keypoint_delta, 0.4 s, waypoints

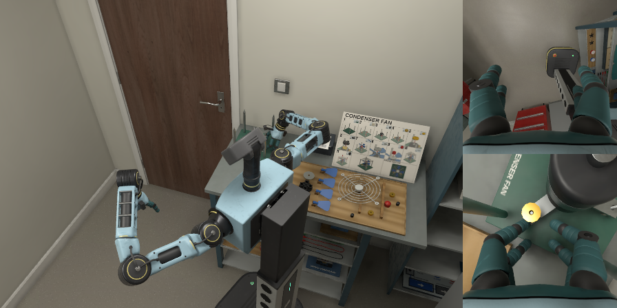R 165 1420 1569, -41 91 -5, -11 1 99, 29, tips 19 -22 131, 19 23 131, -19 22 131, -19 -22 131. L -388 1143 867, 0 100 0, 64 0 77, 112, tips 19 66 131, 19 -66 131, -19 -66 131, -19 66 131. Base. Camera 1457, -2 69 73, 100 4 0

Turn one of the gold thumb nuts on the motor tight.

R483500489500500505501499496t500500500i500500500m500500500r500500500 L500500500r500500500 B500500500
